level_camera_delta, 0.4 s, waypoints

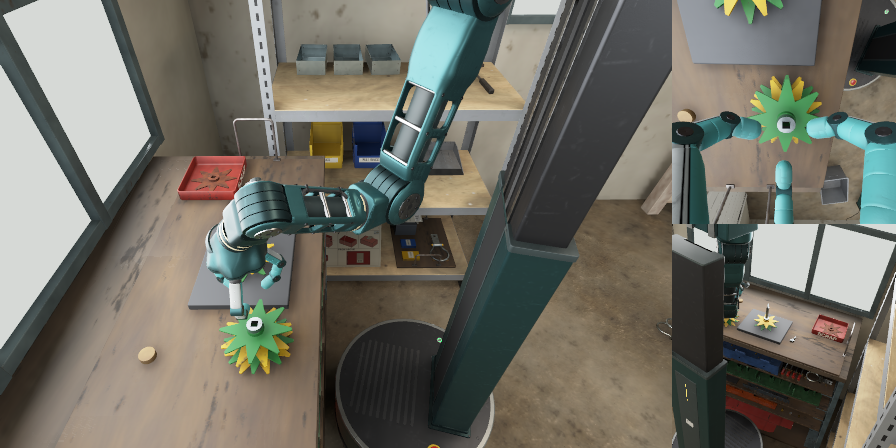R -160 560 425, 0 100 1, 88 0 -48, 52, tips 0 -34 139, 30 17 140, -30 17 140. Base. Camera 1518, 0 67 74, 100 0 0

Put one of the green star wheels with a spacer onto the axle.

R506561479499501500499t500500500i500500500m500500500 B500500500
